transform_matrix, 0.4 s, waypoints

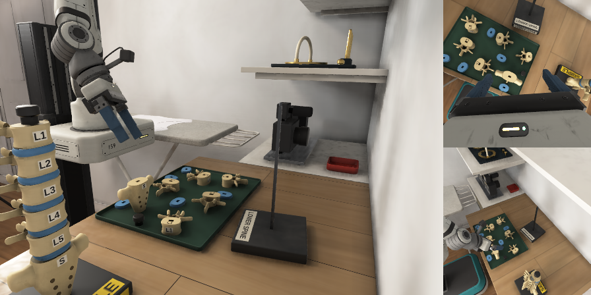R 432 -231 1014, 52 10 -85, 47 -86 19, 110. Camera 875 -694 1163, -41 87 -28, 90 43 1
matrix: 0.707 0.474 0.525 0.432 0.502 -0.859 0.099 -0.231 0.498 0.193 -0.845 1.014; gripper: 0.110

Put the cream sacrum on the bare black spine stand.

matrix: 0.404 0.816 0.413 0.436 0.712 -0.564 0.419 -0.224 0.575 0.125 -0.809 0.986; gripper: 0.068
